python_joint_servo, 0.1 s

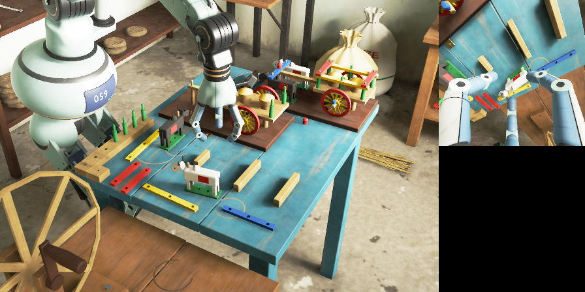R joints 18 44 59 4 68 44, 594 -195 153, 0 1 -100, 45 -89 0, 58, tips 0 -37 147, 32 19 147, -32 19 147. Torso joints 224. Base. Camera 1123 -1082 849, -41 70 -58, 86 51 -1
arm.servo_j([0.315, 0.769, 1.023, 0.064, 1.183, 0.769])
arm.gripper.move(0.058)
arm.move_thumb(0.000, -0.037, 0.147)
arm.move_index(0.032, 0.019, 0.147)
arm.move_middle(-0.032, 0.019, 0.147)
torso.move(0.224)
base.move(0.000, 0.000, 0.000)

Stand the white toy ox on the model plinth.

arm.servo_j([0.372, 0.817, 0.996, 0.074, 1.164, 0.900])
arm.move_middle(-0.033, 0.019, 0.147)
